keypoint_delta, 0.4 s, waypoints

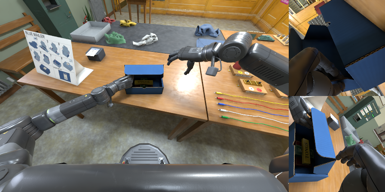R 170 322 402, -10 94 33, -84 -26 49, 85, tips 15 -3 124, 21 96 125, 4 97 125, -13 97 122, -28 96 107. L -109 439 459, 0 19 98, -100 0 0, 0, tips 16 -36 124, 22 -48 125, 4 -51 123, -12 -60 121, -28 -59 109. Base. Head 0 53. Camera 549, 0 82 57, 100 0 0

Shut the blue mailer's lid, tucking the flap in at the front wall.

R420484552498496407548532484t500500500i500500500m500500500r500500499l500502500 L499503501499501500499501500t505481493i497517492m500500500r500500500l500500500 B500500500 E501499
